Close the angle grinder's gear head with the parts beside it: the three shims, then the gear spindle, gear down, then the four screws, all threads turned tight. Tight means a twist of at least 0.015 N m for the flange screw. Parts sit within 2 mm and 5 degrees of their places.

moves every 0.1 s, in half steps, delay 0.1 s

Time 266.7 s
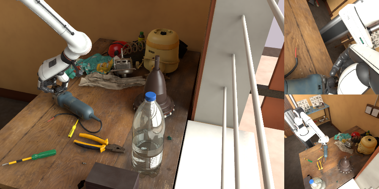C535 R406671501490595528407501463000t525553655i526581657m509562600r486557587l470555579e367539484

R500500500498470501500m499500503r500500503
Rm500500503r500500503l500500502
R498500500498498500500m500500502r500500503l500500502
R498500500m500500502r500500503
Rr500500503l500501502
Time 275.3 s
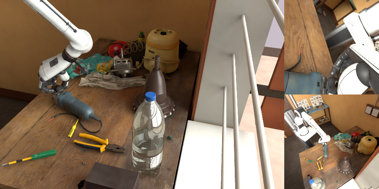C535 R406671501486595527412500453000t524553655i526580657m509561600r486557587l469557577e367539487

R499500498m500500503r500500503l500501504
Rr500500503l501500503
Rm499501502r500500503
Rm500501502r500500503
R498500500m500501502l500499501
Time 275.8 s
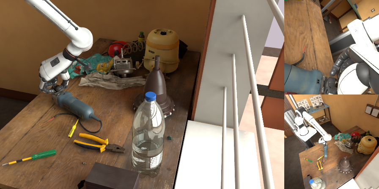C535 R406671501485596525413500450000t524553655i526581657m509560604r486557592l470556584e367540487

R499502498m500501502
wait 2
R498498500
hold
Rt500505500i500495500
R498498500500502500500
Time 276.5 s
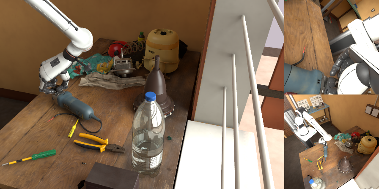C535 R406672501485596525413500450000t525554655i526580657m509561606r486557593l470555585e368540487

R498498500500522500500t500505500i501495500
R496498499500552500500t500500499i500498498
R495500497500572498500t500502498i500496497m500500498r500500498l501501498
R495498497500578498500t501505497i501494497m500499495r500500496l501501496
R496496499500578500500t501506497i501494497r500500496
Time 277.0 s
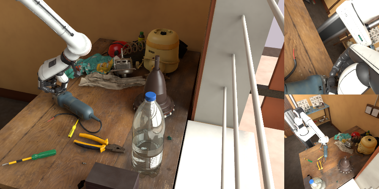C535 R406672501499596528400500497000t524556655i526577657m509561603r486557591l470556582e366537479

R496496499502580500500m500500495r500500496l501501496
R496498499502562499500i501495497m500500495r500500496l501501497
R497496497502530499500m500500495r499500496l501501497
R498496500m500500496r499501496l500501497
Rm500500496r500501496l500500497
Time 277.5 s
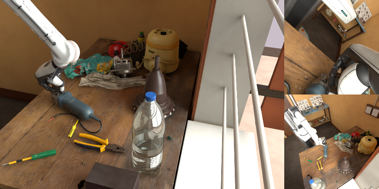C535 R406672501511596526408500540000t524556655i526577657m509561595r486557585l470558577e363533473

Rm500500496r500501496l500501497
hold
Rm500501497r499502498l500501498
hold
R498494500m500502498r500502499
Rm500502499r500502499l500501499
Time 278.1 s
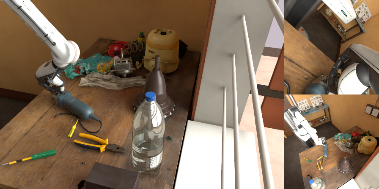C535 R406672501511596527408500539000t524556655i526577657m509562589r486559580l469559573e363533473

hold
hold
R499496498500498500500t500503498i500498499
R499496498500492500500t500500499i500499500r500499500
R500496498500464500500t500499500i500501500
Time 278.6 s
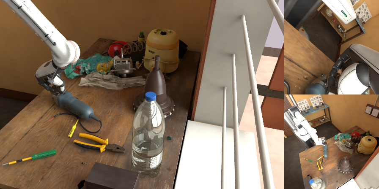C535 R406672501510596527407500537000t524556655i526577657m509564589r486561580l469560572e363533473

R500496498500436500500t500498500i500502500
R502500499500424500500t500497500i500503499
R502502499498422500500t500498500i500502500m500499504r500499503l501498503
R502502500498420500500m500499508r500496505l500498504
R501500502498426501500m500499508r500498508l501497508
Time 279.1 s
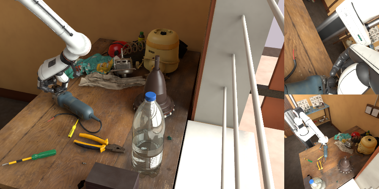C535 R406671501492595529405501469000t524553655i526580657m509563593r486558583l469558575e367538483

R500500502498454501500l500499505
R500500500498482500500m500500503r500499504l500500504
Rm500500503r500500503l501500502
Rm500500503r500500503l501500502
Rm499500503r500500503l501500502
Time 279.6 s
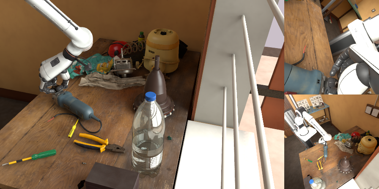C535 R406671501485596526413500450000t524553655i526580657m509562600r486557591l469557582e367540487

Rm499500503r500500503l500500502
R496500499m500500503l500499502
R496502499m500500503
Rl501499501
hold
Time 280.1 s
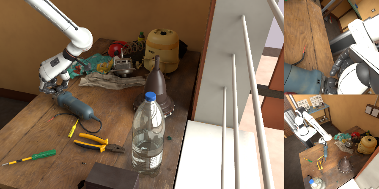C535 R406672501486596525413500450000t524553655i526580657m509562605r486557594l470555585e367540487

Rm500500501
hold
R499498498500502500500t500505500i500495500
R500498498500504500500
R499498498500520500500t500505500i500495500
R496498499500548500500t500500499i500498498
R494498499500568500500t501502498i501496497m500500498r500501498l500500498
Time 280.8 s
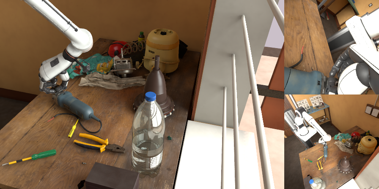C535 R406672501490596527406500467000t524556655i526577658m509562605r486557594l470555585e368539484

R496498499500574498500t501505497i501494496m500499495r500500496l501500496
R496498499500576498500t501506497r500500496
R496498499502576499500m500500495r500500496l501501496
R496496499502558499500m500500495r500500496l501501496
R499496498502526500500m500500496r499500496
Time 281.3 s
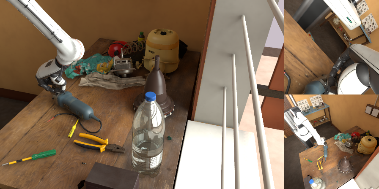C535 R406672501510596526406500533000t525556655i526577657m509561598r487557588l471556579e363534474

R499496498502506500500m500500496r499501496l500501497
Rm500500496r500501496l500501497
Rm500500496r500501496l500501497
Rt500503498i500497498m500500499r500500499l500500499
R498496500500496498500t500500499i500499500m500500503r500500502l500499502
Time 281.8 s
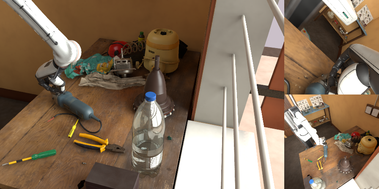C535 R406672501510596527406500535000t525556655i526577657m509561592r486557582l470558574e363533474

R499496498500480498500t500499500i500501500m500500503r500499503
R500498498500452500500t500498500i500502500
R502500499500432502500t500498500i500503499
R502500500500426502500m500500503r500500503l501500502
R502500500500422500500r500501505l500500502
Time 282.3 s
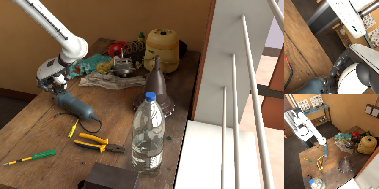C535 R406671501497595530400500490000t524554655i526580656m509561596r486556586l470557577e367538480

R502500500498422500500m500500503r499501505l500500502
R502500500498442500500m500500503r499501505l500500502
R502500500498472500500m500500503r500500503l500500502
Rm499500503r500500503l500500502
Rm499500503l500500502
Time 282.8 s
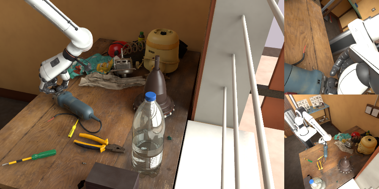C535 R406672501486596526413500451000t524553655i526581656m509561601r486557593l469557581e368540487

Rm500500503l501500502
Rt500505500i500495500m500501504l501499503
R496498499500502500500
R496498499500520500500i500495500
R496500499500548500500t500500499i500499499
R495500497500568500500t501502498i501497498m500500498r500500498l500500499
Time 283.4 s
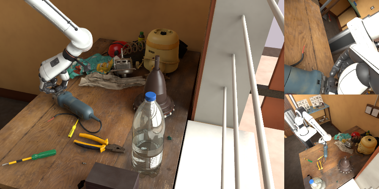C535 R406672501489596527408500461000t524556655i526578658m509561605r486557594l470556584e368539484

R495498497500576500500t501505497i501495497m500500495r500500496l501500496
R496496499500578500500r500500496l501501496
R496496499502578499500t501506497i501494497m500500495r500500496l501501496
R496496499502558499500m500500496r500500496l501501496
R497496497502528499500m500500496r500501496
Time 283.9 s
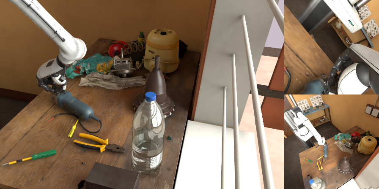C535 R406672501508596527405500530000t524556655i526577657m509562599r486557589l470557579e363534474

Ri501495497m500500496r500501496l500501497
Rm500500496r500501496l500501497
Rm500500496r500501496l500501497
R498498500m500501496r500501496l500501497
Rt501505498i501496498m500501498r500501498
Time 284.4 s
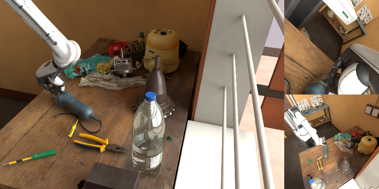C535 R406672501511596527407500536000t524556655i526577657m509562592r486558582l469558574e363533473

R498498500500498500500t500502499i500499499m500500501r500500501l500500501
R499498498500490500500t500499500i500501500m500499503r500499502
R499498498500466500500t500498500i500502500
R500498498500440500500t500497500i500502500r500500501
R502500500500428500500t500498500m500500503r500500503l500499502
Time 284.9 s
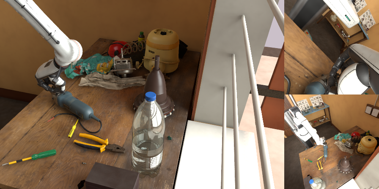C535 R406672501506596529402500518000t524555655i527579657m509562593r486558583l469558575e365536477

R502500500500424502500m500500507r500499506l500500504
R502500500498424501500m500500509r499499506l501498507
R502500500498428500500m500500503r499500506
R501500502498456500500i499500500m500500503r500500503l501498504
Rm500500503r500500503l500500502
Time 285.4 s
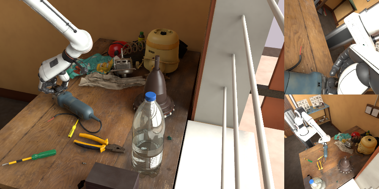C535 R406672501486595527412501453000t524553655i526580657m509561601r486557591l470556582e368540487

R499500498498498500500l500500502
Rm499501502
Rt500503500i500497500m499501502r500500501
R498498500500502500500t500505500i501495500
R498498500500508500500i501494500
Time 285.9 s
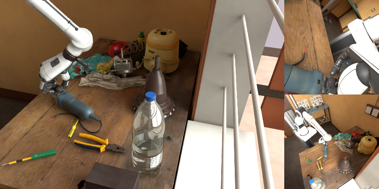C535 R406672501486596525413500451000t524555655i526580657m509561605r486557594l469556584e368540487

R496498499500534500500t500499500i500499499
R494498499500562500500t500501498i500497497m500500499r500500499l501500499
R495498497500574500500t501504497i501495496m500500496r500500496l501500496
R497498497500576498500t501506497m500499495
R496496499502578499500m500500495r500500496l501501496
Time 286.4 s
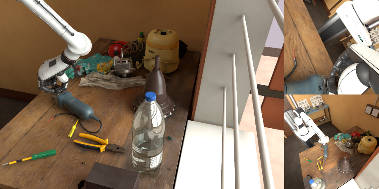C535 R406672501498596528400500495000t524556654i526577656m509562603r486557591l470556582e366537479

R496496499502572499500m500500495r500500496l501501496
R496498499502544500500m500500496r500501496
R499496498502516500500m500500496r500501496l500501497
Rm500500496r500501496l500501497
Rm500500496r500501496l500501497
